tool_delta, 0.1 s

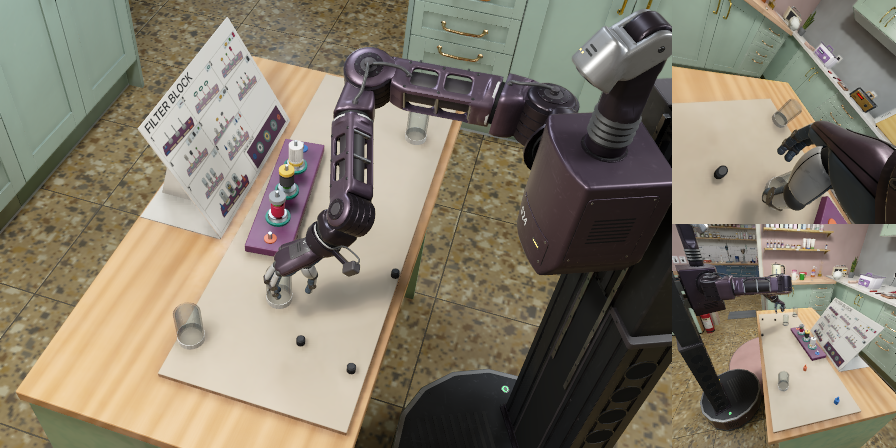R -38 1056 807, 0 100 1, -99 0 -12, 42, tips 12 12 105, 20 67 106, 5 66 106, -8 34 55, -18 32 50. Base. Camera 1168, 3 74 68, 100 -4 0

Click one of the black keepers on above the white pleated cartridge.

R529495531500501497499t500500500i500499500m500500500r500500500l500500499 B500500500
